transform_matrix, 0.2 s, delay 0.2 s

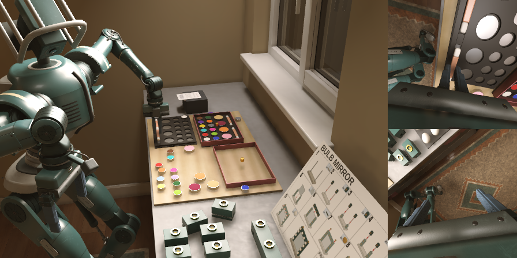R 321 -451 319, 0 0 -100, 0 -100 0, 110. L 249 383 56, 5 -16 -99, 94 35 -1, 11. Base. Camera 754 -1054 878, -20 86 -48, 98 21 -3
right matrix: 1.000 0.000 0.000 0.321 0.000 -1.000 0.000 -0.451 0.000 0.000 -1.000 0.319; gripper: 0.110
left matrix: -0.348 0.936 0.050 0.249 0.923 0.352 -0.157 0.383 -0.164 -0.008 -0.986 0.056; gripper: 0.011
base: 0.000 0.000 0.000

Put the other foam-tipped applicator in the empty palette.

left matrix: -0.350 0.936 0.032 0.250 0.930 0.352 -0.105 0.383 -0.110 -0.007 -0.994 0.044; gripper: 0.008
